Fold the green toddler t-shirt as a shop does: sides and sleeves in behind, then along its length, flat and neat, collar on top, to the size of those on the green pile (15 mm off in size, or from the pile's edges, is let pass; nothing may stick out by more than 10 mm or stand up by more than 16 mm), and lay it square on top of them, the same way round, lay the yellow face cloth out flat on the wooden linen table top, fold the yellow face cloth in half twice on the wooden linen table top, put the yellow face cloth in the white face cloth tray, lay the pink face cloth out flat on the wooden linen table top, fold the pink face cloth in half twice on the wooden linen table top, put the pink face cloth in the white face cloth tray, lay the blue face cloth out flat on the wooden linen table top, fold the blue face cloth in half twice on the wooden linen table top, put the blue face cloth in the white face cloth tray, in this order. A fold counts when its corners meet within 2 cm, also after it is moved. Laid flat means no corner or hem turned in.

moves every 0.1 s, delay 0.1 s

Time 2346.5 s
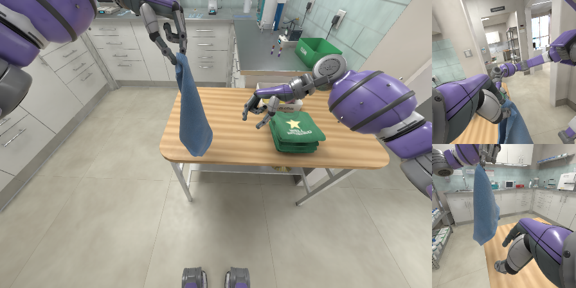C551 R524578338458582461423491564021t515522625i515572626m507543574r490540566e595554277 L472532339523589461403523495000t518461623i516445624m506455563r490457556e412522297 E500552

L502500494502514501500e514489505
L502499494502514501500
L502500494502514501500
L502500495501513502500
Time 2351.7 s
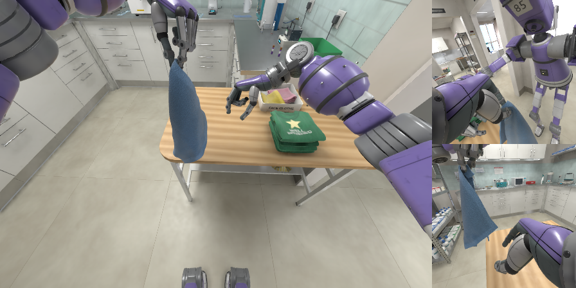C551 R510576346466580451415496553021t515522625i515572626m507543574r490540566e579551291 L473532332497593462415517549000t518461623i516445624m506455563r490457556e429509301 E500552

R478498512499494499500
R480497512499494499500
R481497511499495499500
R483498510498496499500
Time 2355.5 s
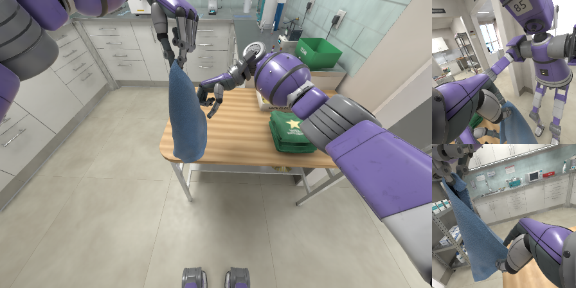C551 R484574343470567432409500541015t515525624i516568625m506543574r490540566e553548301 L473532332497593462415517549000t518461623i516445624m506455563r490457556e429509301 E500552

Rt500503500i500497500m500500499
Rt501509498i501492498m500500498r500500498
Rt500501500i500499500m500500501r500500501
Rt500504499i500496499m500500499r500500499
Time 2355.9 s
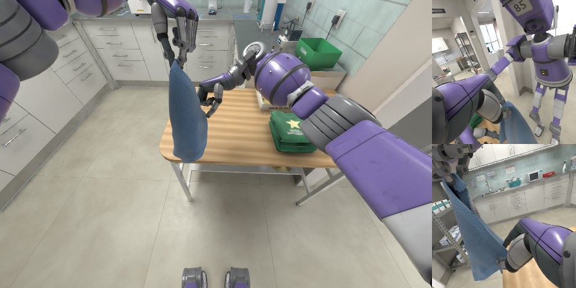C551 R484574343470567432409500541005t516532623i516561624m506543573r490540565e553548301 L473532332497593462415517549000t518461623i516445624m506455563r490457556e429509301 E500552

Rt499497501i499503501m500500501r500500501
Rt500504499i500496499m500500499r500500499
Rt499497501i499503501m500500501r500500501
Rt500501500i500499500
Rt500498501i500502501
Rt500502500i500498500
Rt501509498i501492498m500500498r500501498
Rt500499500i499500500m500500501r500500501
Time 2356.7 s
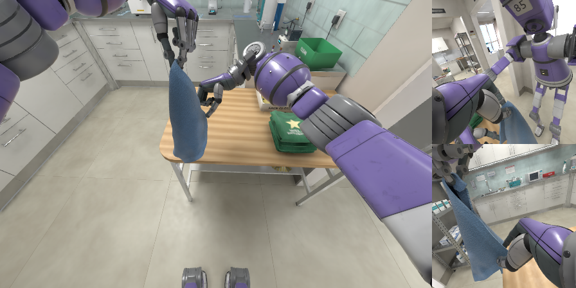C551 R484574343470567432409500541005t515532624i516562625m506543574r490540566e553548301 L473532332497593462415517549000t518461623i516445624m506455563r490457556e429509301 E500552

Rt500502500i500498500m500501500r500500499
Rt499496502i499503502m500500501r500500501
Rt500502500i500497500
Rt500498500i500501500r500500501
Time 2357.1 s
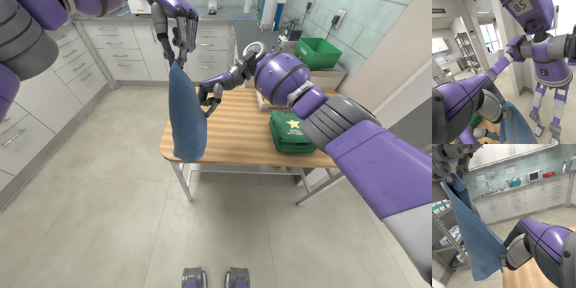C551 R484574343470567432409500541003t515533624i516560625m506543574r490541566e553548301 L473532332497593462415517549000t518461623i516445624m506455563r490457556e429509301 E500552

Rt500499500i500501500
Rt500501500i500499500
Rt501507498i501493498m500500499r500500498
Rt500501500i500499500m500500501r500499500
Rt500505499i501495499m500500499r500500499
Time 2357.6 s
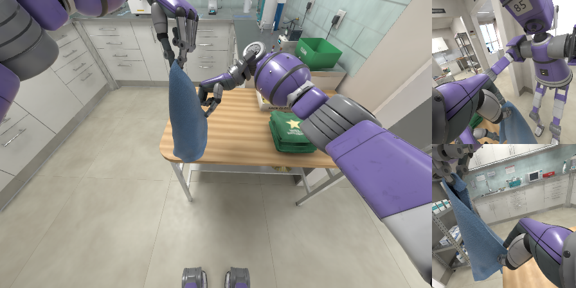C551 R484574343470567432409500541000t516537623i516556624m506543574r490540565e553548301 L473532332497593462415517549000t518461623i516445624m506455563r490457556e429509301 E500552

Rt501509497i502491497m500500497r500500497
Rt501510497i502490496
Rt501513496i502488495m500500497r500500497
Rm500500497r500500497
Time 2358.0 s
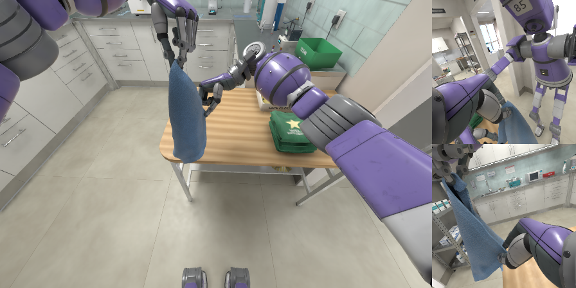C551 R484574343470567432409500541000t516538623i517555624m506543571r490540562e553548301 L473532332497593462415517549000t518461623i516445624m506455563r490457556e429509301 E500552

Rt501514495i502486494m500500497
Ri502485494m500500497r500501497
Rt501514495m500500497r500501497
Rm500500497
Rm500500497r500501498
hold
Rm500501498r500501499
Rr500501499
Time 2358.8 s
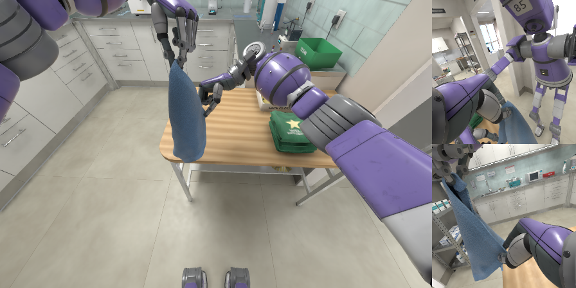C551 R484574343470567432409500541000t516538623i516555624m507544564r490542556e553548301 L473532332497593462415517549000t518461623i516445624m506455563r490457556e429509301 E500552

hold
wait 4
R502500501500501500500 L500500501500497500500
R504499501501502500500 L499500501499494500500
R505499501502504500500 L498500502499492500500e489498497
